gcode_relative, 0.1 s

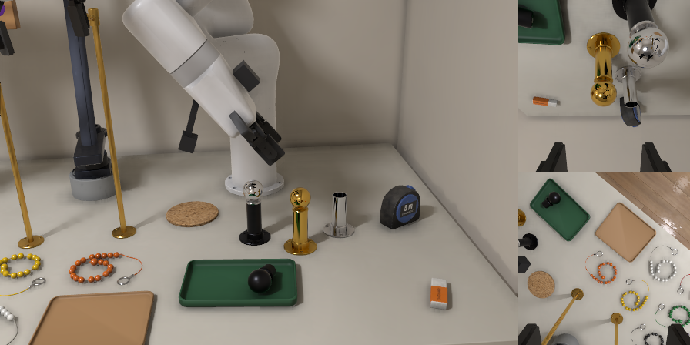R 385 9 379, 4 14 -99, 49 -87 -10, 89. L 327 301 190, 11 62 -78, -98 17 0, 58. Camera 1121 126 476, -91 18 -38, 21 98 -3

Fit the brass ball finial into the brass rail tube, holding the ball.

M2
